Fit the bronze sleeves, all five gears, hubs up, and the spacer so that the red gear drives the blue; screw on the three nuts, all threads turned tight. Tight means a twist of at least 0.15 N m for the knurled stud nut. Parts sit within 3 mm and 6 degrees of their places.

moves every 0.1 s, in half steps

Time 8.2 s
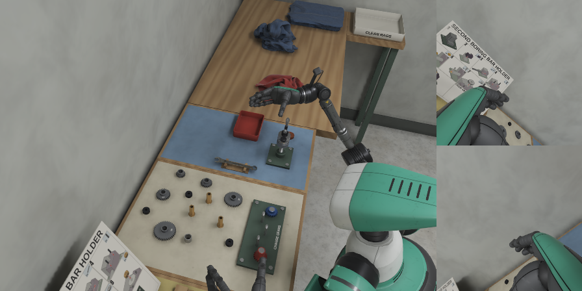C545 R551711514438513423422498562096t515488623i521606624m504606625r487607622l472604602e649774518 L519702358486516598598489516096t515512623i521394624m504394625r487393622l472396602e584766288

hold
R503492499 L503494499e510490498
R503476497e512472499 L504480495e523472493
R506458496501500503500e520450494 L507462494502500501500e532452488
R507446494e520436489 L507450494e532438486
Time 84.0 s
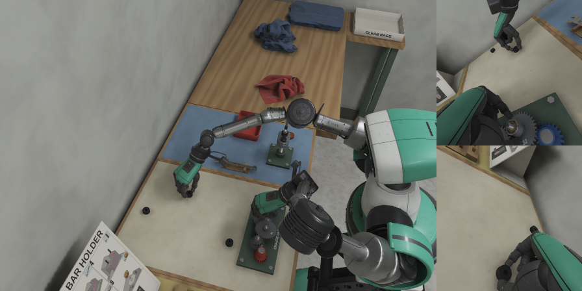C545 R485784477500600500429500429011t515527624i515563625m507543572r490540564l479539557e579712506 L550774446500600499600500491021t515478624i515429625m507456567r490459559l478459553e556682373

Rm500500497r500500497l501501497 Lm499500506r500501506l501501505
Ri502485495m500500497r500500497l501500497 L500490500m499500506
Rm500500497r500500497l500500498 L496456498r500500503l500500503
Rm500500497r500500497l500500498 L483430495r500500502
L448444488500502500500r500500502l500500502
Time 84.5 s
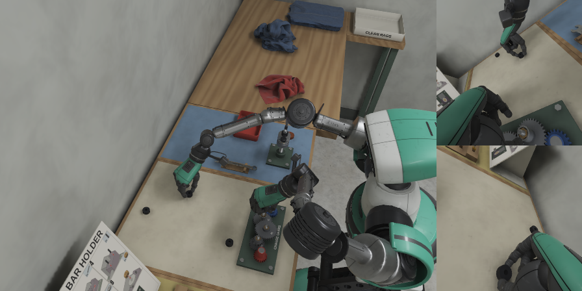C545 R485784477500600500429500429010t515528624i515563625m507543568r490540560l479539554e579712506 L547764446500600500600500490022t515479624i515428625m506456573r490459564l478461558e558680368

R501490498m500500497r500501497l500501498 L417474480500506500500m500500501e502508451
R500458500500502500500 L399494477500506500500l501500501e496518455
R503424499m500500497e512468516 L397498476500506500500e494522460
R511410494r499501499l500501499e519466526 L399500477500506500500e493522466
R525416489500494500500e520474529 L399500477501506503500e494522475
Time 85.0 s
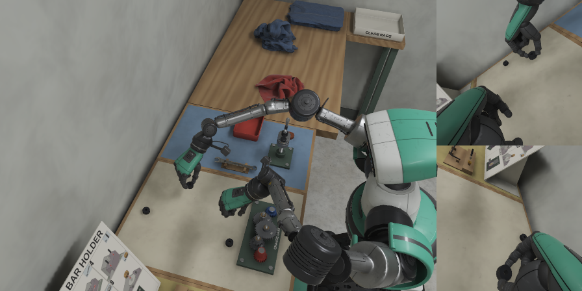C545 R486768476500600500429500430010t515528624i515563625m507543564r490541557l478541552e582706510 L520763440501600499599499485022t515479624i515427625m506457574r490459565l479461559e557684357

R540440478500466500500m500501499r500501499l500501499e514502528 L399500477501506503500e492524483
R552466471500440500500e505526522 L397498476e490524487
R567488462501426498500 L397502476500504500500e488526492
R579496454499420497500m500501499r499501499 L397500476502506501500e487526501
R587500451499418497500 L399498477501506503500e486526507
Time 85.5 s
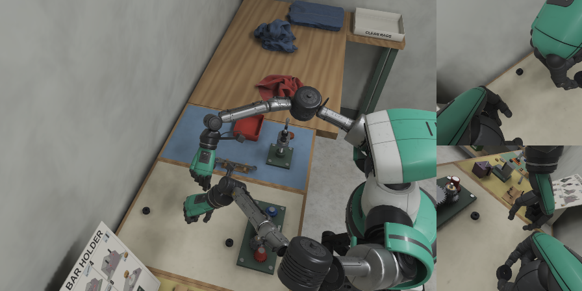C545 R501762468500600501473501404011t515528624i515563625m507545563r490542556l478541551e584708515 L495763434501600499598499480022t515479624i515427625m506457574r490459565l479461559e554691354

R587500451498420499500 L399498477501506503500e484528512
R587500451498420499500 L399498477501506503500e483528519
R588502449499418497500 L398498479501506503500
R588504449499418497500 L398500479500506500500
R587500451499418497500e487496475 L406498480
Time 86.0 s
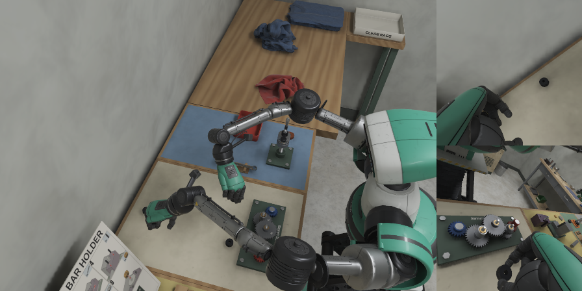C545 R526762454499600500552501414011t515528624i515563625m507545562r489543556l478542551e583709514 L464763427501600499597499474022t515479624i515427625m506457574r490459565l479461559e549700360

R588500449499418497500e487492470 L446500489501502503500
R589500448499418497500e486496468
R591502448501420498500e485496465
R590500450501420498500e486494463
R587500451499420497500e486492459
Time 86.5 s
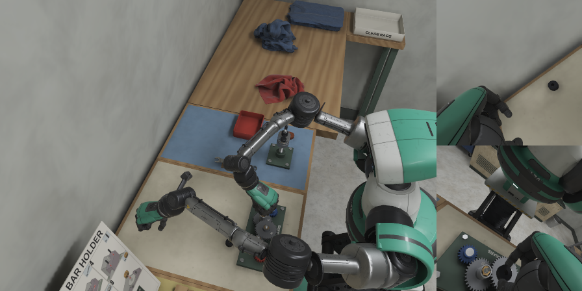C545 R548762442499600500594501466011t515528624i515563625m507545562r489543556l478542551e580707506 L460763426500600500596500474022t515479624i515427625m506457574r490459565l479461559e547703363

R579502456500428496500
R547500473501456498500
hold
hold
hold
